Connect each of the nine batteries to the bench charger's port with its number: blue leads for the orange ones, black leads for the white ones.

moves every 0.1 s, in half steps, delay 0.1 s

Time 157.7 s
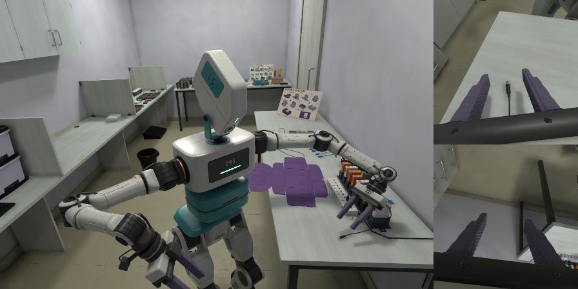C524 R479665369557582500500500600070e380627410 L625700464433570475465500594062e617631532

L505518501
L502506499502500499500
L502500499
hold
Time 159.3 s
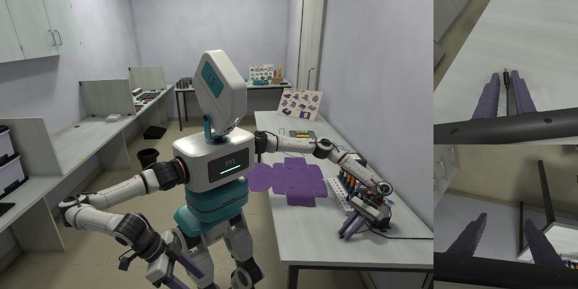C524 R479665369557582500499500600070e380626410 L624716463435571475464500593023e617638527

L500502500501498497477
L500502500500500500500
hold
hold
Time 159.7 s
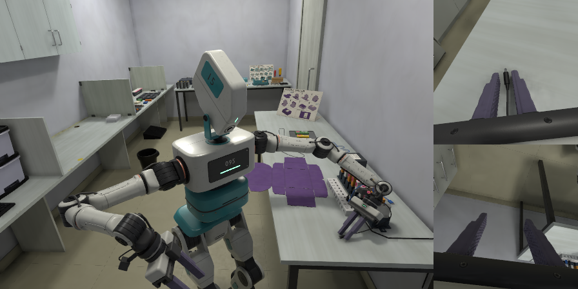C524 R479665369557582500499500600070e380626410 L624716463435572474463500593012e617638527

hold
hold
L500502500
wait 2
L500492500
L500480500
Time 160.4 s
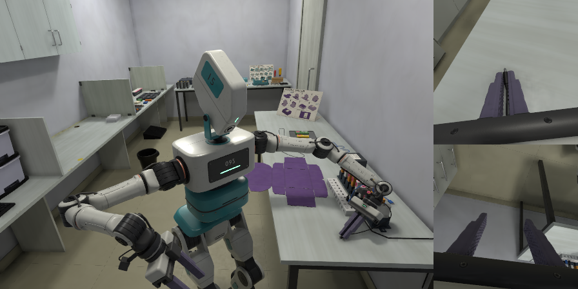C524 R479665369557582500499500600070e380626410 L624716463435572474463500593009e617638527

L500460500501500497500
L503444501503500489500
L509432504505502476500
L514424508510502465500
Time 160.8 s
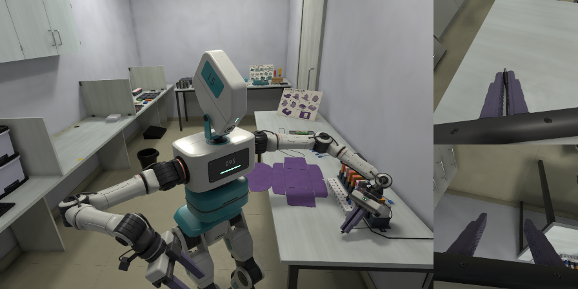C524 R479665369557582500499500600070e380627410 L624706464440576476463501593009e617633532

L521420513517502449500
L528422516519502436500
L538426522520504431500e489452534
L548432532524504429500
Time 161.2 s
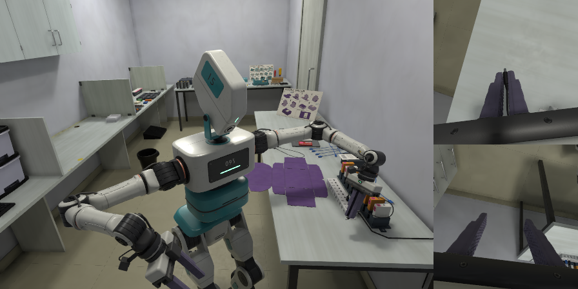C524 R479665369557582500499500600070e380626410 L630689467477596487466505594009e616622544

L559438542525504428500
L570444550525502428500
L578452552526502430500
L582460547526502432500
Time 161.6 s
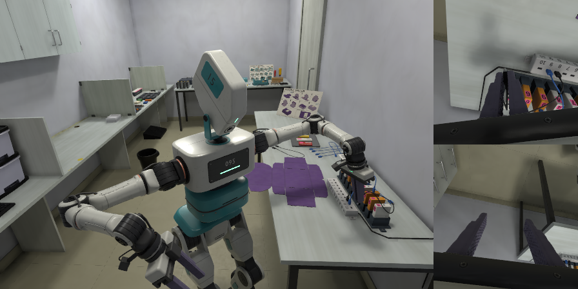C524 R479665369557582500499500600070e380627410 L643676476531595505471505596009e614615548

L587478535523502443500
L592498523519502457500
L588516509512502472500
L578526499505500485500e504498479
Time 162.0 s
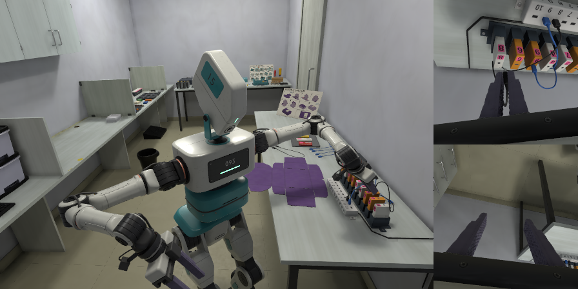C524 R479665369557582500499500600070e380627410 L662672483564575517473500596009e614616547

L558524497503500494500e503496482
L537514497
L518510499
hold
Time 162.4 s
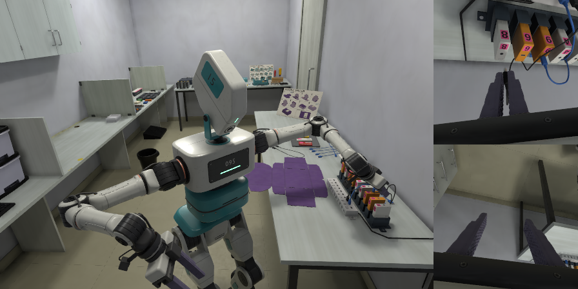C524 R479665369557582500499500600070e380627410 L674676483567572519473500596009e615616543

hold
hold
hold
hold
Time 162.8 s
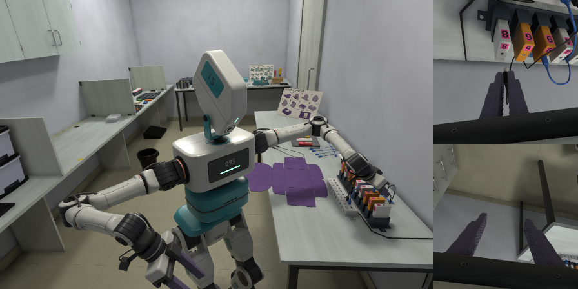C524 R479665369557582500499500600070e380627410 L674677483567572519473500596009e615616543

L498500501
hold
hold
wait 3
L502510499
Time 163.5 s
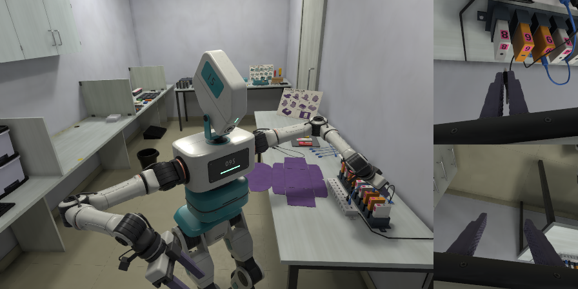C524 R479665369557582500499500600070e380627410 L674677483567572519473500596009e615616543

L501520497
L501530497
L503532498498502501500
L502528499
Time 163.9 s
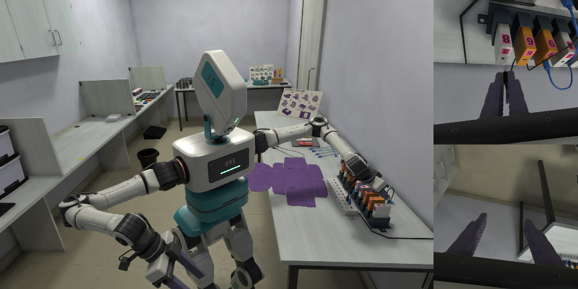C524 R479665369557582500499500600070e380627410 L674681483567572519473500596009e615617542

L500522500
L499518498
L500516500
L500520500
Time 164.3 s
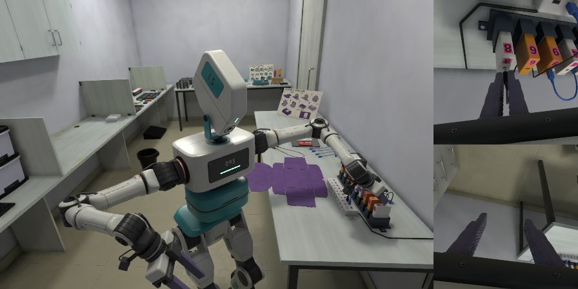C524 R479665369557582500499500600070e380627410 L674686482567572518474500597009e616619542

L500528500
L501534502
L502536503
L501524502
